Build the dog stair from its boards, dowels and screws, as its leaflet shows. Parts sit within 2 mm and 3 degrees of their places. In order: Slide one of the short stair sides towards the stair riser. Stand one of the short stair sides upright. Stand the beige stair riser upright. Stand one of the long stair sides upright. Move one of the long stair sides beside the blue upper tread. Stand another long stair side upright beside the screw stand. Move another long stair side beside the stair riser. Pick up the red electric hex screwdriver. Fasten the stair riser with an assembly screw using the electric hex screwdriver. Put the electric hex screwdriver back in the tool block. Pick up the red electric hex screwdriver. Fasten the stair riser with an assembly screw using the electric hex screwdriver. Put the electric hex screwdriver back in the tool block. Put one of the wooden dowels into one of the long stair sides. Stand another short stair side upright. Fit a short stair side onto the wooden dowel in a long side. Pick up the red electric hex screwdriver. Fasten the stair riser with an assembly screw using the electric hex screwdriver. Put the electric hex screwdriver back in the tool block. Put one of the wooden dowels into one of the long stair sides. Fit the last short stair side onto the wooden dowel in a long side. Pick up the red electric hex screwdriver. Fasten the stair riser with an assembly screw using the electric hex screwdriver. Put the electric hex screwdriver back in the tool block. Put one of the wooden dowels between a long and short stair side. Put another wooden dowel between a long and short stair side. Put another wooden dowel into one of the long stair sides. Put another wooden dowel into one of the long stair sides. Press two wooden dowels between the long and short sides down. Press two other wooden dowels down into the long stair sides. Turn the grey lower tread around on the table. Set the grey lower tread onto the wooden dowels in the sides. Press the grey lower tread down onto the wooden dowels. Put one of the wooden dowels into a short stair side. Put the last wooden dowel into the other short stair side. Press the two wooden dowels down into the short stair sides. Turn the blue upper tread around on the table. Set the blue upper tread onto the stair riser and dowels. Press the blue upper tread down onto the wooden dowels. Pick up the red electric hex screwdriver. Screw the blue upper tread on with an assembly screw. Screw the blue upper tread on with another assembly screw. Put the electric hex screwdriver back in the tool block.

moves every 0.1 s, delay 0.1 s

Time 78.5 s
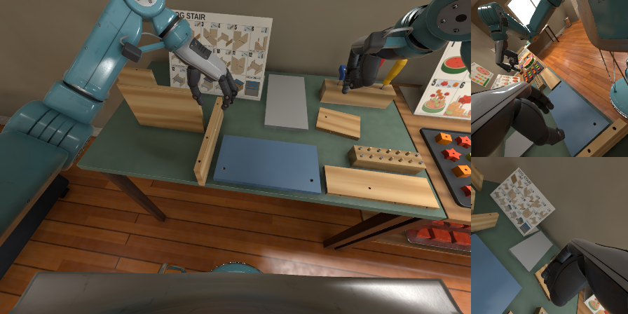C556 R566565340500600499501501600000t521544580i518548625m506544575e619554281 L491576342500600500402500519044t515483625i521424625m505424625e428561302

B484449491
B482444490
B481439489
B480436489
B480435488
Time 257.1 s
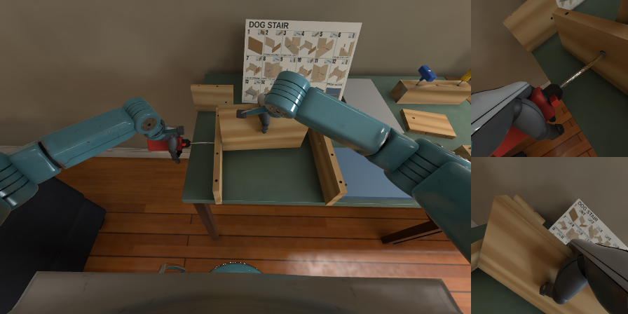C556 R525606353498600503501497600011t508524623i521549625m505550625e589573293 L455637343511592463505463407000t518475625i520460607m506469587e402571284

L511498501
hold
hold
R491506496 L511498501
hold
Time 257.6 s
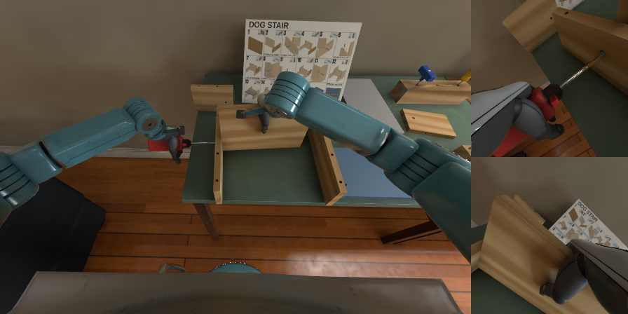C556 R524606353498600503501497600011t508524623i521549625m505550625e590573293 L455637343510592463505462407000t518475625i520460607m506469587e403571284

R491506496 L511497502
R491506495495499499500
hold
R490506496 L511498501
hold
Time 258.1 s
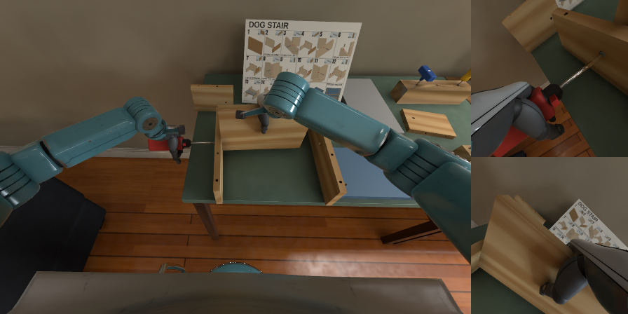C556 R524606352498600503501497600011t508524623i521549625m505550625e589573293 L455637343511592463506462408000t518476625i520460607m506469587e403571284

hold
hold
R491506497495499500500 L509498502505503503500
R490505497 L507498502504503503500
R490505496496499500500 L505498502503503503500
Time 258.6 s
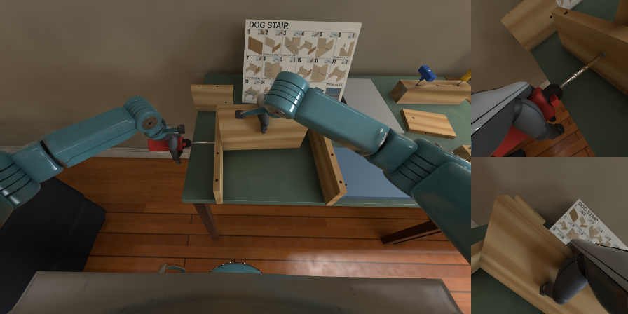C556 R524606353498600503501497600011t508524623i521549625m505550625e589573293 L455637342511591461505460408000t518475625i520460607m506469587e403571284

R490504496497499500500 L503497501502503503500
R490504497497499501500 L502497500501502503500
R491503497 L501497500501502503500
L502498501
hold
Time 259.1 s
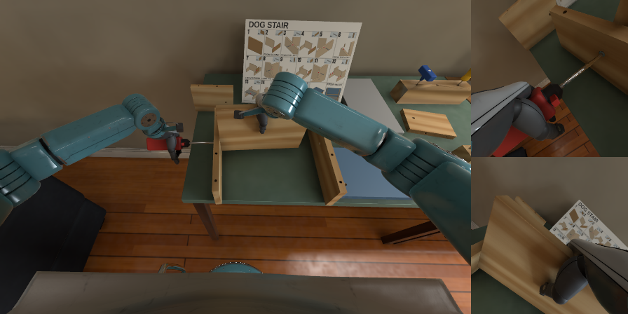C556 R523606352497600503501497600011t508524623i521549625m505550625e588573293 L454636342510590458504458409000t519475625i520460607m506469587e403571285

R493502497
hold
hold
L498499500
L491498500
L484493500
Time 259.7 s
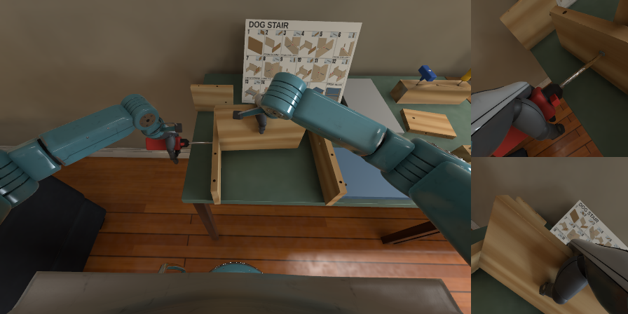C556 R522607352497600503501497600011t509524623i521549625m505550625e588573293 L452636342509591459504458409000t519475625i520460607m506469587e402570284

L481486500
R501499499497500500500 L480479500
L481474500
L483475500
L489479500
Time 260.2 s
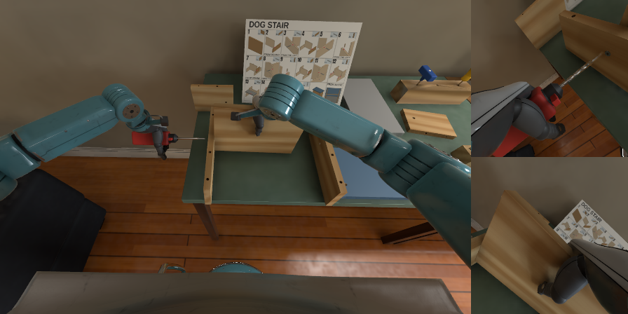C556 R521607351496600502500498600011t511523623i521549625m505550625e587573293 L444627342507591459504459409000t520475625i520460607m506469587e397567282

L494488500
hold
R500499500498500500500
hold
Rt507544480
R501499500498500500500
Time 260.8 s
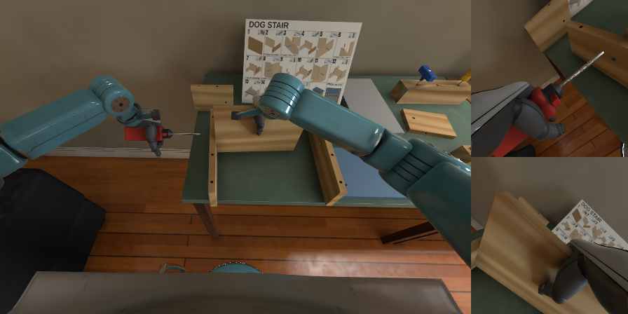C556 R521607351496600502500498600011t511523623i521549625m505550625e587573293 L442623342508591460504459409000t520476625i520460607m506469587e395564281

R502501499498500501500
R503502499498500502500
R504503499499500502500
R504503499499500502500
R504503499498500502500
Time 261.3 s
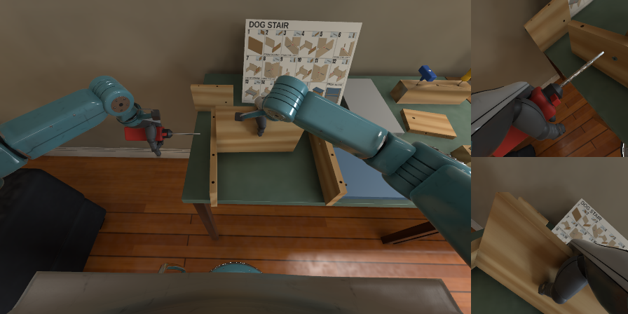C556 R522608351494600502500498600011t510523623i521549625m505550625e589574292 L442624342508591460504459409000t520476625i520460607m506469587e395564281

R504503499498500502500
R504503499499500502500
R504502500499500502500t506544480
R503501500
hold
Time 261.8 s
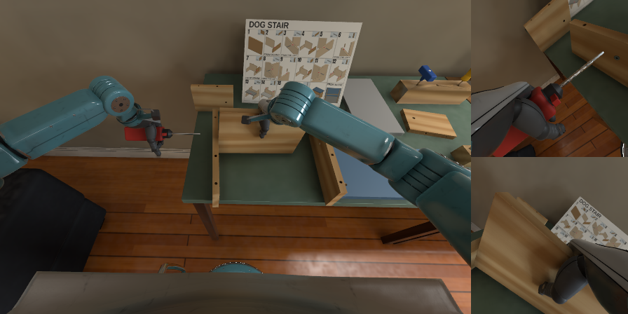C556 R524610351489599503500497600011t510523623i521549625m505550625e592576289 L442624342508591460504459409000t520476625i520460607m506469587e395564281

R500499499
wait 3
R500500499499500500500t503535488i498479488m500488493
Rt500510498i499494497m500496498
Rt500499500i500501500m500501500
Ri500501500m500501500
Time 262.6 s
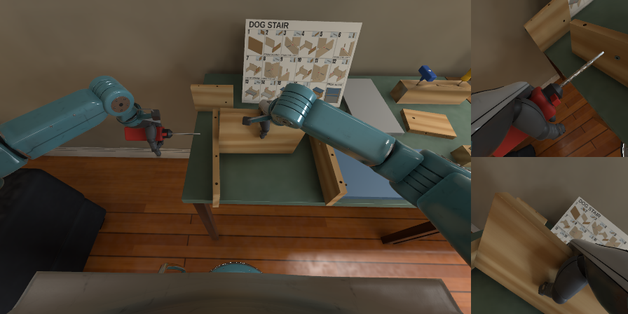C556 R524610351488599504500496600012t510523623i521549625m506551626e593576289 L442624342508591460504459409000t520476625i520460607m506469587e395564281

Rt500498500i500501500m500501500
Ri500501499m500502499
Rt502496500i500508499m500508499
Rt504493500i500520499m499516499
Rt506489501i500524500m499519500
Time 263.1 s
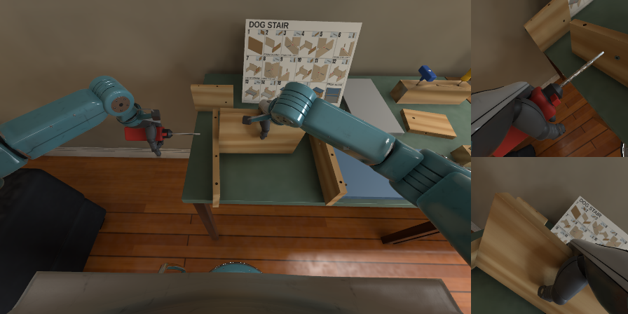C556 R524610351489599503500497600020t510520623i521553625m505555625e593576289 L442624342508591460504459409000t520476625i520460607m506469587e395564281

Rt506484500i500521500m499520500
Rt505483500i500514501m500516500
Rt503487499m500510500
hold
Rt501498500
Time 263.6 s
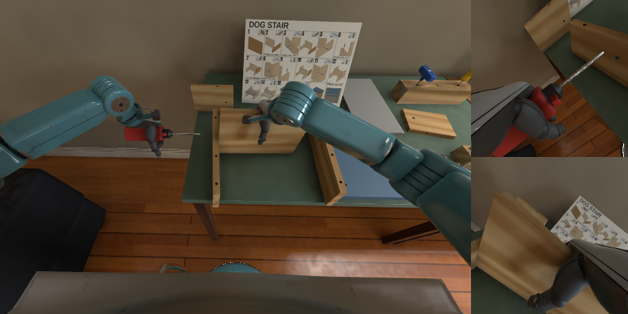C556 R524610351489599502500498600068t518499624i521582625m504582625e593576289 L442624342508591460504459409000t520476625i520460607m506469587e395564281

Rt500501501
Rt499503501
Rt498505501
Rt498506500
Rt498505500
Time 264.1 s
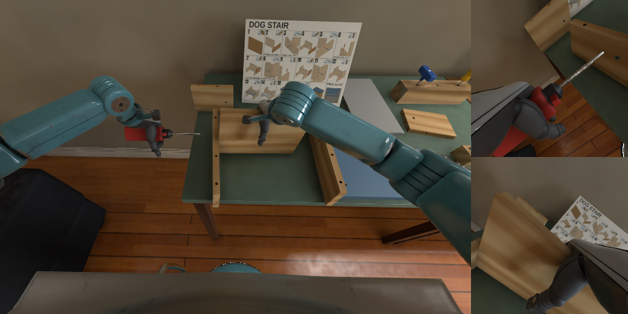C556 R524610351489599502500498600069t517499624i521583625m504583625e593576289 L442624342508591460504459409000t520476625i520460607m506469587e395564281

Rt498504500
Rt499503500
R500496500t499503500 L499491502502502503500
R501488500 L498479506505505508500
R502481500 L497469509508508512500
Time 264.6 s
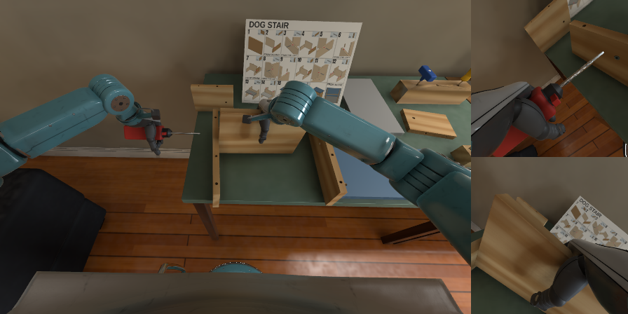C556 R524609351489599502500498600063t515505624i521583625m504583625e593576289 L442621342504592461503461408000t520476625i520460607m506469587e395564281

R503480499 L497467509509509513500
R503477499t500501500 L497466510510510514500e501483508
R503474499t500502500 L497466511510510514500e501482508
R504471499t500503500 L497465511510510514500
R505470499t500504500 L497466510509510514500
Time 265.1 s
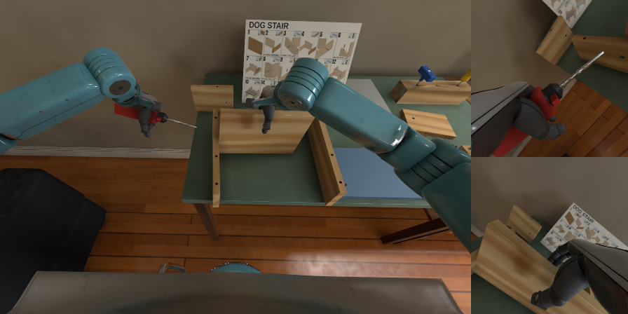C556 R525597351489599502500498600061t515507624i521583625m504583625e593572292 L439605349477595479495477403000t520476625i520460607m506469587e395556285

R505470499e503484508 L497466510509510514500
R506470498500500499500e503483508 L496467509509509513500
R509472497500500498500e505484506 L496468509509509513500
R514474496499500498500 L496467510509510514500
R519478495499500497500 L497466510510510514500
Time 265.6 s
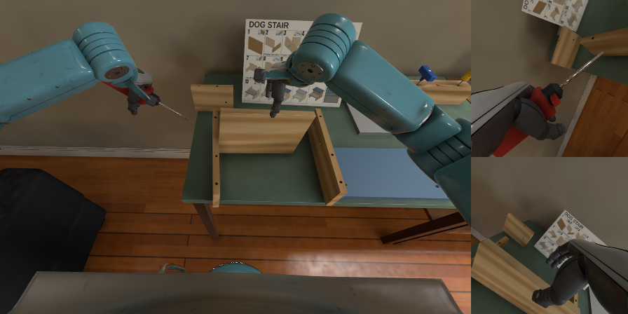C556 R530581349491600502500498600058t515510624i521583625m504583625e596562295 L436585355450586503480491402000t520476625i520460607m506469587e396548288

R522480494499500496500 L497466510510510514500
R523481493499501496500 L495467509509509514500
R524482493499501497500 L494468509509509513500
R525483493499500497500 L495468510510510513500e496486498
R525483494499500497500 L495468510510510513500e494486496
